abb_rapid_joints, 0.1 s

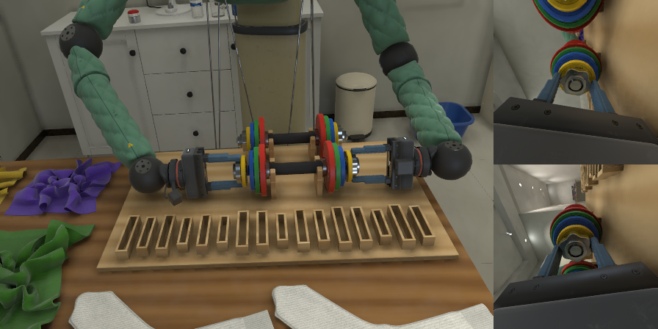R joints 49 21 -83 68 -19 57 -34, 719 142 75, -28 96 0, 13 4 -99, 55. L joints -1 25 11 83 115 -86 -21, 642 404 75, 28 -96 0, 30 9 -95, 55. Torso joints 855. Camera 1484 443 613, -79 -29 -54, -30 95 -7
T_ROB_R: MoveAbsJ [48.6,20.6,-83.4,67.8,-19.3,57.4,-34.3], vmax, fine, tool0;
T_ROB_R: g_MoveTo 54.9;
T_ROB_L: MoveAbsJ [-1.2,25.2,10.8,83.4,115.0,-86.4,-21.4], vmax, fine, tool0;
T_ROB_L: g_MoveTo 55.4;
Set_torso [855.1];

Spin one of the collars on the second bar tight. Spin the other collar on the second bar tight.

T_ROB_R: MoveAbsJ [48.6,20.6,-83.4,67.8,-19.3,57.4,-34.0], vmax, fine, tool0;
T_ROB_R: g_MoveTo 42.9;
T_ROB_L: MoveAbsJ [-1.2,25.2,10.8,83.3,115.0,-86.4,-21.3], vmax, fine, tool0;
T_ROB_L: g_MoveTo 43.0;
